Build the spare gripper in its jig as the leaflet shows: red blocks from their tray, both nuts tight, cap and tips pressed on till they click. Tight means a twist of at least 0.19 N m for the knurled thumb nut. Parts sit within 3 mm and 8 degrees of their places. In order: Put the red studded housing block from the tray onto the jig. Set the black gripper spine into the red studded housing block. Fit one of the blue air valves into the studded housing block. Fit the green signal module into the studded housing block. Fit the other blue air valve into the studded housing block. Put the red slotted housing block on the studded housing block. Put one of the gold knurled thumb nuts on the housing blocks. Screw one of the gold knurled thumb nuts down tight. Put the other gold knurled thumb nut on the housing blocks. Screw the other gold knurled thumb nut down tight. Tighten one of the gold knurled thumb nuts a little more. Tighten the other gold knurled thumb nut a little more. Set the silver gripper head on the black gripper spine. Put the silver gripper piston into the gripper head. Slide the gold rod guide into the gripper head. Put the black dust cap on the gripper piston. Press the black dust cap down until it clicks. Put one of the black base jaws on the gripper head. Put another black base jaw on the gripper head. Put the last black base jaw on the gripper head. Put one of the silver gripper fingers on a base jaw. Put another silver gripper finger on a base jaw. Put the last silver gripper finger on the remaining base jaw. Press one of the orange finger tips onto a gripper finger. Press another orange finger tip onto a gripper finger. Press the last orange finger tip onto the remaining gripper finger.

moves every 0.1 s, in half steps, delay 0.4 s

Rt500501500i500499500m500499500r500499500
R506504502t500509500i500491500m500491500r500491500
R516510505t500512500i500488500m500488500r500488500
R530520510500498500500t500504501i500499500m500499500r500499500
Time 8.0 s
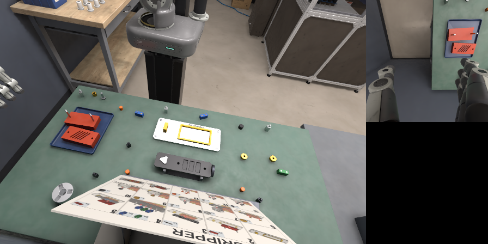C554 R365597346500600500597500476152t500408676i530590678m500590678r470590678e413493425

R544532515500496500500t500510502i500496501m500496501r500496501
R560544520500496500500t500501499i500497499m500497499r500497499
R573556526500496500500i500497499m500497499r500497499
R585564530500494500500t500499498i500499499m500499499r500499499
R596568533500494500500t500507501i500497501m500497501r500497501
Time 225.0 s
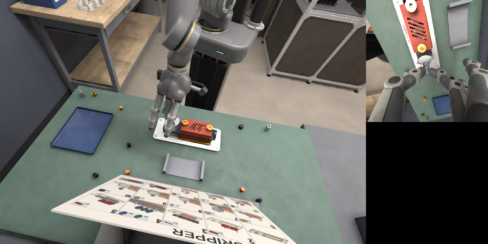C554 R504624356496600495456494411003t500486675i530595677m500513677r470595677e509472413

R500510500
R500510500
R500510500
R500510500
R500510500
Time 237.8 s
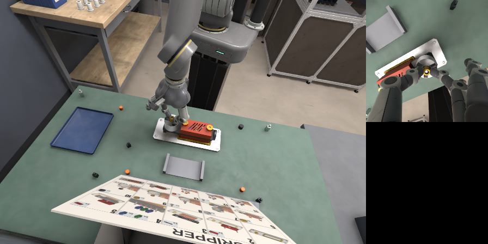C554 R504632355499600502425498566013t500480675i530598676m500516676r470596676e521476399

Rt500497500
hold
Rt500498500
Rt500498500
hold
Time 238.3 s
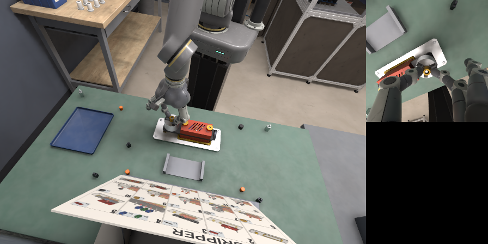C554 R504632355499600502425498566019t500478675i530598676m500520677r470596676e521476399

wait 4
R500492500t500494501i500511494m500504501r500512494
R500482500t500493501i500516490m500505501r500520488
R506470502t500495501i500516490m500506501r500519487
R513464502t500498501i500514490
R529468505500498500500i500512490r500508494
R548476506500496500500i500509492r500506495
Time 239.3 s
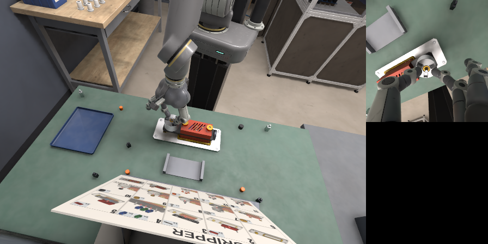C554 R504630355499600502425498566028t500472675i530606671m500523677r470607671e521475400

R567490508500494500500i500506495
R584506511500492500500r500505496
R602524515500492500500r500505496
R615538517500490500500r500506495
R621544516500490497500r500505495e541516463
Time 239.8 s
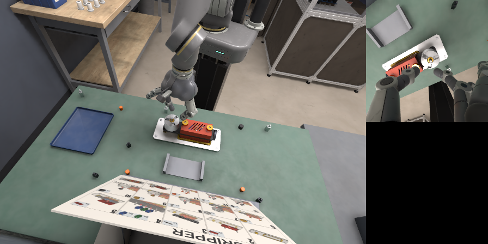C554 R512623356498600501424498565033t500470676i530622659m500527678r470616665e528470407

R621546516500490497500r500505495e546520459
R620546518498490499500e561522459
R620544518498490499500
R615542517500490497500
R605538514498492496500
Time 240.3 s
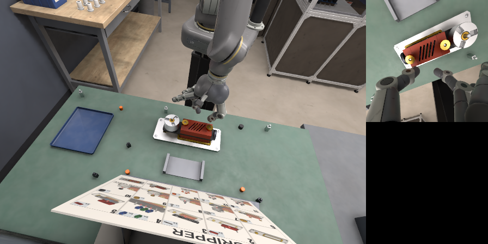C554 R542631360498600501419498558033t500470676i530624657m500527678r470621660e541473399

R586532512497494498500
R570526510498494499500
R550518507
R529512505501498498500
R514504501500498497500
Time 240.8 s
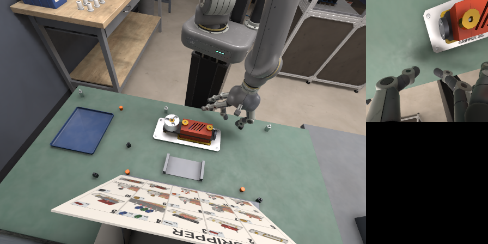C554 R573643365499600500414499551033t500470676i530624657m500527678r470624657e562480391

hold
R499500502
hold
hold
hold
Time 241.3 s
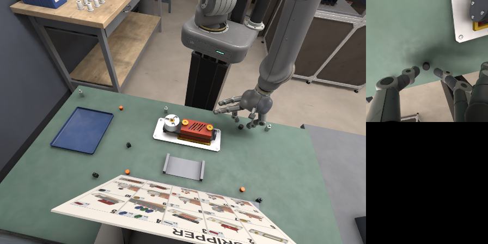C554 R583647366500600500413500548033t500470676i530624657m500527678r470624657e568483390

hold
R500504497
R500510497
R500518497
R500524497
R500520497
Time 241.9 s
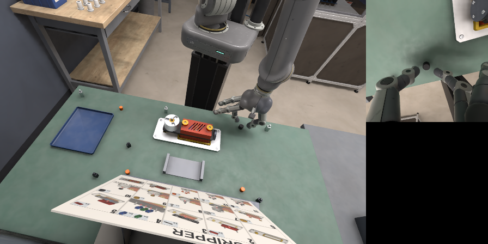C554 R583647366500600500412500548033t500470676i530624657m500527678r470624657e567483390

R500514500
R500506500
hold
hold
hold
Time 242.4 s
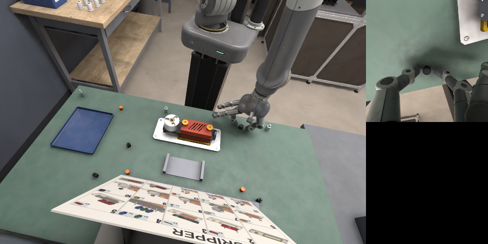C554 R583652365500600500412500548033t500470676i530624657m500527678r470624657e570487386

Rt500508500m500493500
Rt500502500m500498500
Rt500507498i500497503m500491497r500497503
Rt500512496i500493506m500483494r500494505
Rt500516495i500493506m500478492r500493506
Ri500492506r500492506
R500496500t500513496i500492506m500483494r500492506
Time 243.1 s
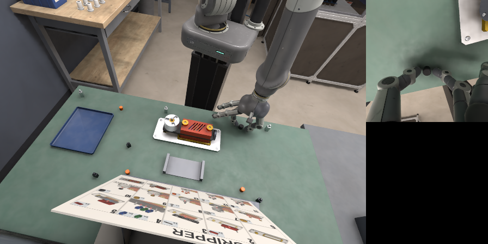C554 R583652365500600500412500548026t500474676i530624657m500523678r470624657e570487386

R500488500i500492506m500482493r500492506
R497474500i500492505m500481493r500492505
R492464501i500492505r500492505
R481456498i500494504r500492505
R464452495i500493504m500481492r500492505
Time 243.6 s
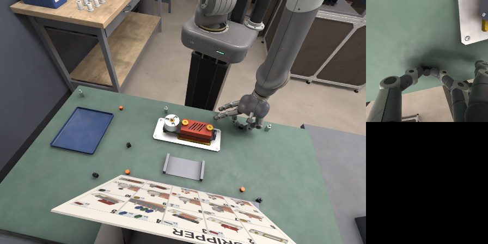C554 R583651365500600500412500548015t500479675i530612667m500518676r470613666e569486387

R443450492502498501500r500492504
R424454490i500497501r500493503
R408462488i500497501r500495502
R391470485i500497501r500496502
R381476485502498501500i500496502
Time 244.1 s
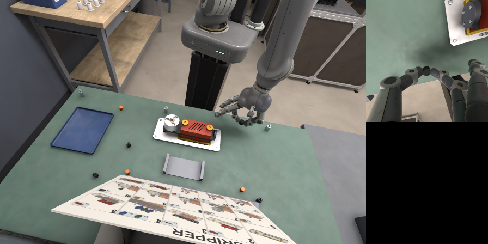C554 R577640364500600500412500548015t500479675i530603673m500517676r470602673e559477395

R378478483500498503500i500496502
R376478484
R376478484500498503500
R381480485502498504500
R389482484
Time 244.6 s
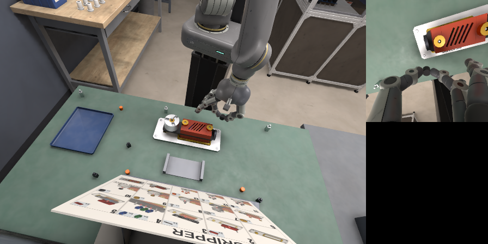C554 R548631361500600501412499547015t500479675i530597675m500517676r470595676e540472401

R405484486
R422486491
R442490494500498503500
R461492495
R478496496
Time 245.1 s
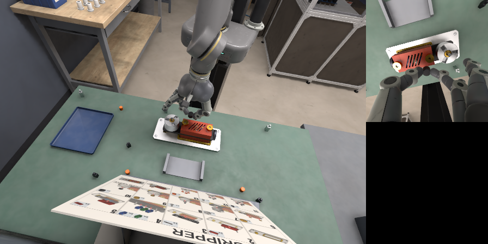C554 R516626357498600501411498546015t500479675i530595676m500517676r470594677e527471405

hold
hold
hold
hold
hold
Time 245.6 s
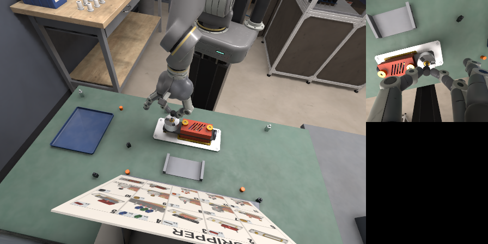C554 R504624355497600501411497545015t500479675i530595676m500517676r470594677e523471405

hold
hold
R498500499504500498500
R498502496508500496500
R498506493512500494500
R497506490515500494500
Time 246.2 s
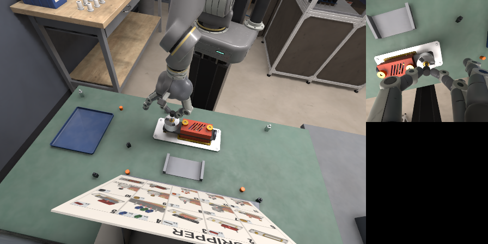C554 R504624355497600501411497545015t500479675i530595676m500517676r470594677e524471405

R498506493514502495500
R498508496
R500510497504500498500
R500510500
R500510500
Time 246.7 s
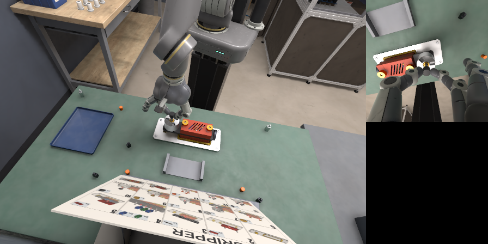C554 R503625354501599512411496545015t500479675i530595676m500517676r470594677e521475399

R500510500
R500510500
R500510500
R500510500
R500510503
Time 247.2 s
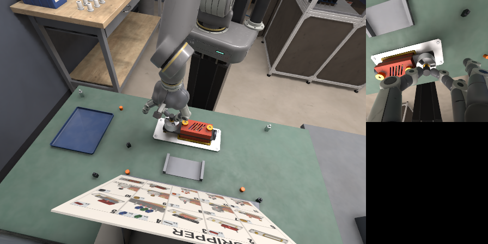C554 R503628354502599514411496545015t500479675i530595676m500517676r470594677e519477396

R502510501
R500506500
hold
hold
hold
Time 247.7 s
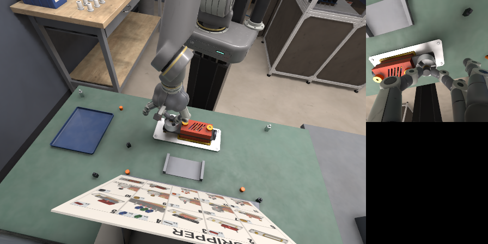C554 R504631354502599514411496545015t500479675i530595676m500517676r470594677e519479394

hold
R500498500t500506498m500490496
Rt500499500m500499500
R500498500t500498500m500501500
R500498500t500497500m500503500
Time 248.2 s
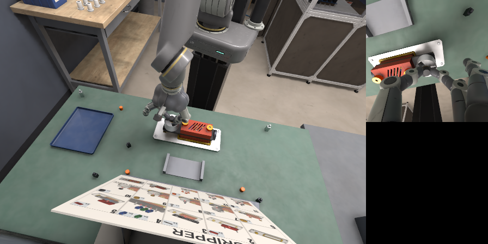C554 R503630354502599514411496545015t500479675i530595676m500517676r470594677e519479394

R500490500
R500482500
R500478500t500499500i500508496m500502500r500509496
R502480501t500498500i500517491m500503501r500519490
R500488500i500517490m500504501r500519489
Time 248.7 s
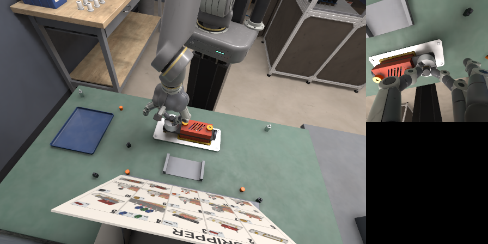C554 R503629354502599514411496545021t500476675i530595676m500520676r470594677e519478395

R499498502500500500500i500516490r500516490
Rt500499501i500511491m500502501r500512491
R500500500i500511491r500510492
Ri500508493r500507494
R507496498496500502500
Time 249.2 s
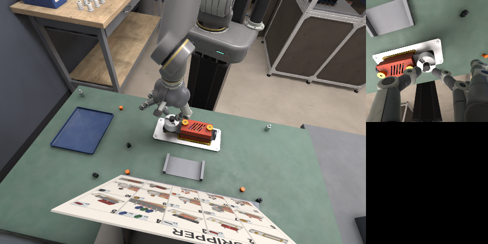C554 R503625354502599514411496545027t500474675i530615665m500524677r470616665e520476398

R512494497492502501500r500502498
R517496498489502502500
R517498498489502502500
R518500496489504502500
R518500496489504502500
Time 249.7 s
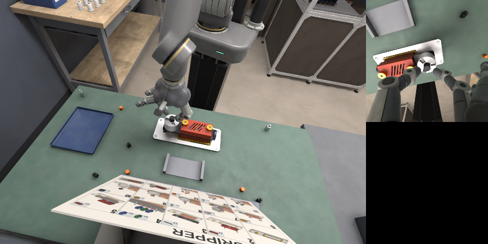C554 R505625353502599511411497546028t500473676i530624657m500525678r470624658e521475400

R514502498492502501500
R510504500494500501500
hold
hold
hold
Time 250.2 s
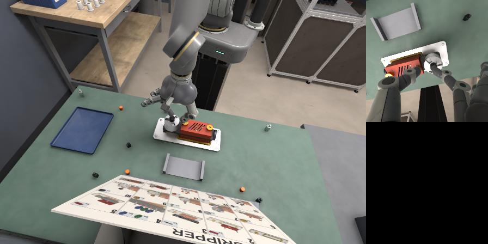C554 R510625352500600500412500548028t500473676i530624657m500525678r470624657e524473403

R500502500
R500506500
R500510500
R500512500
R500514500
R500514500
R500514500m500503501
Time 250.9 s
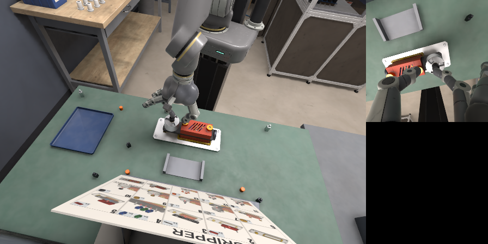C554 R510626352500600500412500548028t500473676i530624657m500525678r470624657e524473402

R500514500m500503502
Rm500504503
Rm500505504
hold
Rm500506504
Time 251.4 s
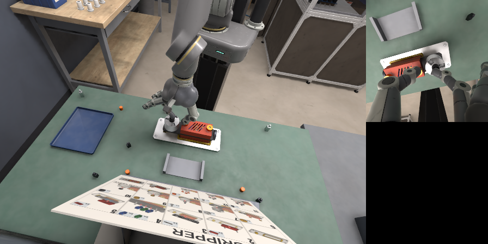C554 R510628352499600500412499548026t500473676i530624657m500523676r470624657e524474400

Rm500507505
Rm500508505
hold
Rm500509505
R500512500t500503500m500502503
R500508500t500505498i500499501m500497500r500499501
R500502500t500510497i500495505m500489497r500494505
R503492500t500514495i500493506m500481493r500493506
R500484500t500511497i500492506m500485495r500492506
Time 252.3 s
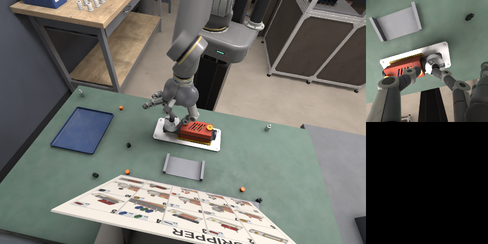C554 R510628352499600500412499548025t500474676i530624657m500522677r470624657e524474400

R497482500t500495502i500504496m500508503r500505496
R494486498500502500500
R485492494500506500500m500513505
R473498489500510500500r500502498
R456506485500516500500
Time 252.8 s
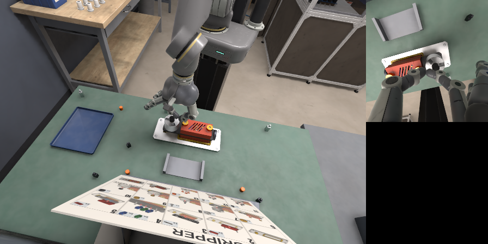C554 R509625352500600500412500548006t500483674i530620661m500512675r470621661e524472403

R443512479500520500500e467518480
R429522474500524500500
R416532469500530500500
R407540464498532499500
R404546465498534499500
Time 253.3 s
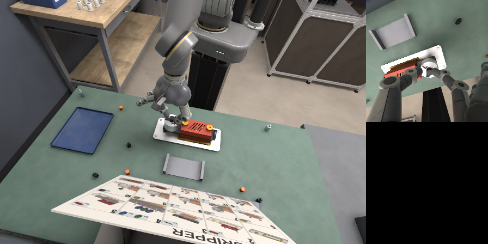C554 R498626348500600500420500560021t500477676i530624657m500521678r470624657e520474401

R409544468499532502500
R421538472499528502500
R435532476499524502500
R447526480499518502500
R462518487499512502500
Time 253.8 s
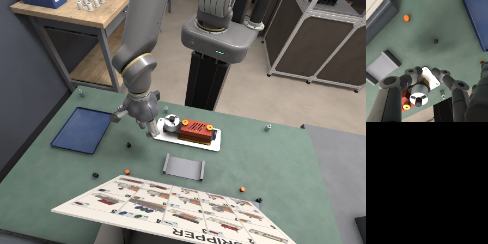C554 R473637339501600500442500581021t500477676i530624657m500521678r470625657e507487389

R478510493499508502500
R490504497
hold
hold
hold
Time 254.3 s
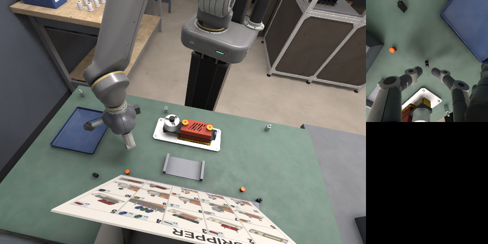C554 R463643335500600500453500588021t500477676i530624657m500521678r470625657e500496383

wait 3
R500502500500492500500
R503504500500482500500
R504508501500476500500
R504514501500472500500
R503522500500480500500
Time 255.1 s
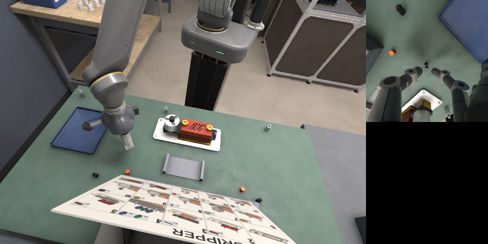C554 R462643335500600500452500588021t500477676i530624657m500521678r470625657e500496383

R501526498500490500500
R500522500500496500500
R499514502
R500506500
hold
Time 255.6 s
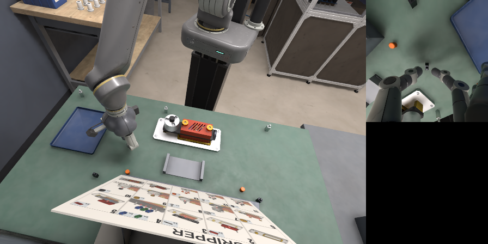C554 R463648335500600500435500576021t500477676i530624657m500521678r470625657e497498382

hold
hold
Rt500504500m500495500
hold
Rt500504500m500495500
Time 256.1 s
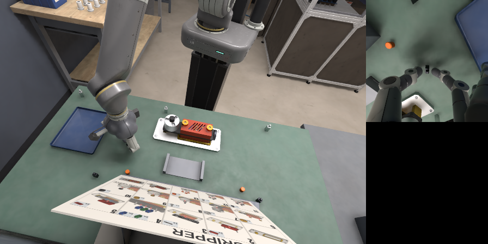C554 R463650335500600500435500576021t500477676i530624657m500521678r470625657e497500381

Rt500504500m500495500
Rt500504500m500495500
Rt500504500m500495500
Rt500504500m500495500
Rt500501500m500498499
Rt500504498i500497503m500491496r500497503
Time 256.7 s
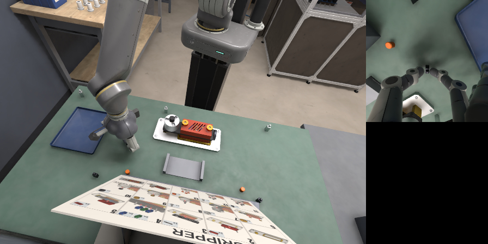C554 R463650335500600500435500576010t500481676i530624657m500515678r470625657e497500382

Rt500509496i500494505m500484492r500493506
Rt500512494i500493506m500480490
Rt500512495i500492506r500492506
R505498504t500512495i500492506m500483493r500492506
R511490508500498500500i500492506r500492506
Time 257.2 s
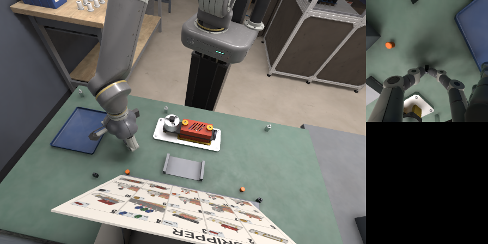C554 R463649335500600500435500576004t500484676i530623658m500512678r470624658e497500382

R523478513i500492505r500492505
R535468519502496501500i500492505m500483492r500492505
R548458526502496501500t500512495i500492505r500492505e533454525
R563448533502494501500i500492505r500492505e543444535
R573438540503494502500i500492504r500493504e557438544
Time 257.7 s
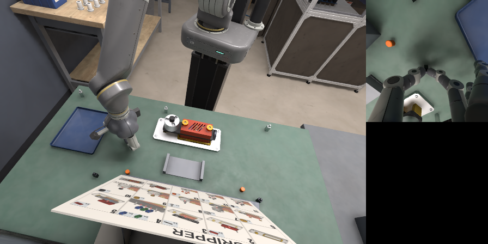C554 R465648336500600500434500575002t500485675i530612667m500510677r470612667e499497383

R582430544503494502500i500493503r500496502
R586428545504492501500
R583430546504492501500i500496502r500498501
R576442542504494501500
R568460536504494501500
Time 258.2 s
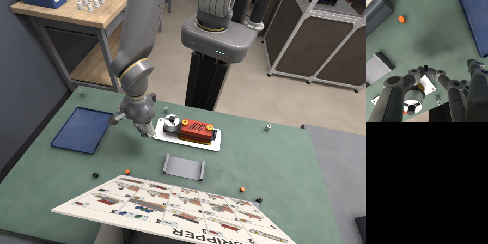C554 R484632346497600501430498572002t500485675i530598675m500510677r470600675e513481394

R555480530503494500500
R541496521
R526510515503498500500
R515522506
R508524503
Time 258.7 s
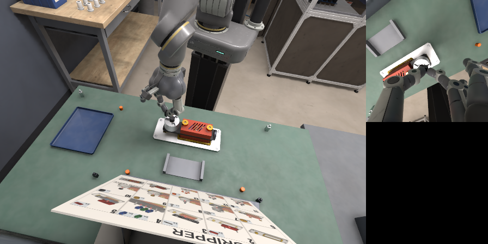C554 R503619357495600502426495567002t500485675i530594676m500510677r470598675e528469409

R502520501
R500512500
R500506500
hold
hold
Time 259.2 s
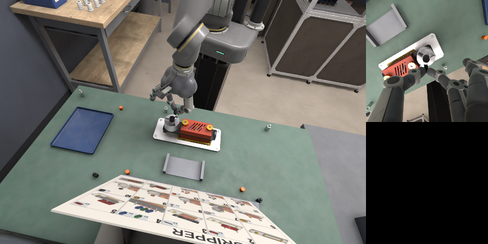C554 R507623359496600504426494567002t500485675i530594676m500510677r470598675e528471406

hold
hold
hold
hold
R500502500
R498506499500498497500
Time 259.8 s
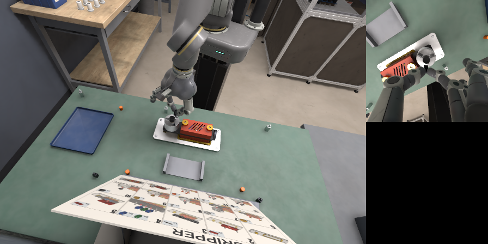C554 R507624359496600504426494567002t500485675i530594676m500510677r470598675e528471405

R498510499
R497512500
R499512502
R499510502498500499500
R500510500
R500510500
R500512500
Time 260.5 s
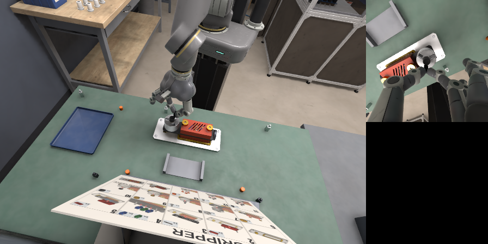C554 R507626359497600503425495566002t500485675i530594676m500510677r470598675e526472403

R500512500
R500510500
R500510500
R500508500
hold
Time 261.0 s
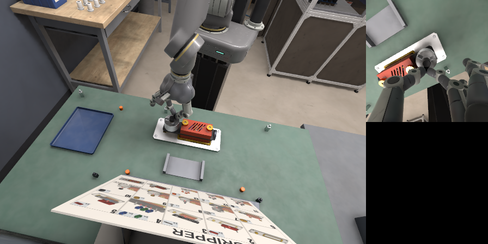C554 R507630359497600503425496566002t500485675i530594676m500510677r470598675e525474401

hold
Rt500510496m500488495r500499500
R500502500t500503499m500496499r500499500
Rt500499500m500501500r500501500
R498500499t500498500m500502500r500501500
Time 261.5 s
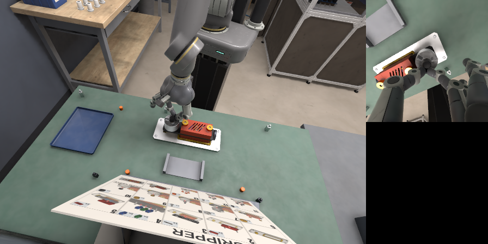C554 R507631359497600503425496566001t500485675i530594676m500509677r470598675e525474400

R498494499t500497500m500503500
R499484502t500496500m500504500
R497472500t500493500i500515492m500509500r500513492
R490464497500502500500t500495500i500517491r500515491
R476466492499506502500i500520488r500516490
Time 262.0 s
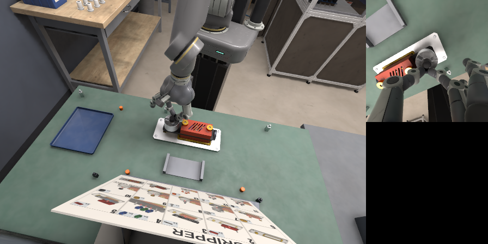C554 R507630359497600503425496566007t500482675i530594676m500512677r470598676e525474400

R461472485498508503500i500516489m500503501r500514490
R441482478498512503500i500513490r500511491
R427494470495516504500i500509493r500509492
R413512459492520507500
R403526452491522508500i500502498
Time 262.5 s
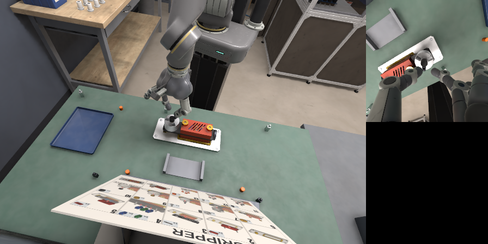C554 R500622356496600501428496569021t500477675i530617663m500521678r470617663e526471406

R401534442491524508500i500501499e457540447
R402536438490526510500e458546443
R406536431492526511500e469552439
R412536424492526511500
R420538414490524513500
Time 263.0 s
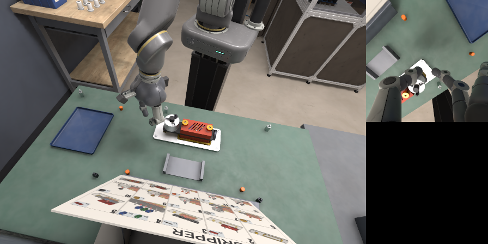C554 R478626345491600497442497581022t500477675i530624658m500522678r470624657e517478397

R425536410492524514500
R434534412493524512500
R444530418494522511500
R456524429494516511500
R468520440494512508500
